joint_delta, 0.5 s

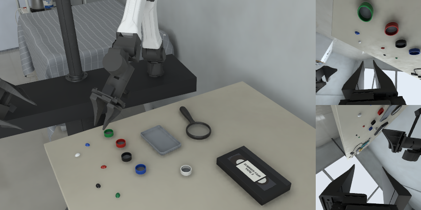R joints -8 -30 168 -33 43 32, 333 -198 165, 76 63 -18, -37 64 67, 75. L joints 36 12 121 3 73 7, 371 1 99, 36 -63 -68, 66 69 -30, 26. Camera 1247 -135 727, -79 29 -55, 37 93 -4

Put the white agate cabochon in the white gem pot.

L590582426502500330500
